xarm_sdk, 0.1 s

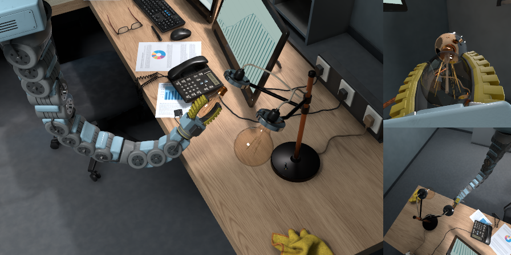R 642 -159 251, 72 0 69, -68 15 71, 50. Base. Camera 58 -1334 1541, 27 62 -73, 91 -42 -3
arm.set_servo_cartesian([641.7, -158.6, 250.6, 45.9, 6.2, 84.2])
arm.set_gripper_position(462)
base.move(0.0, 0.0, 0.0)

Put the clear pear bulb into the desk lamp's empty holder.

arm.set_servo_cartesian([650.6, -165.8, 255.6, 39.4, 23.8, 64.3])
arm.set_gripper_position(378)
base.move(-0.1, 0.0, 0.0)
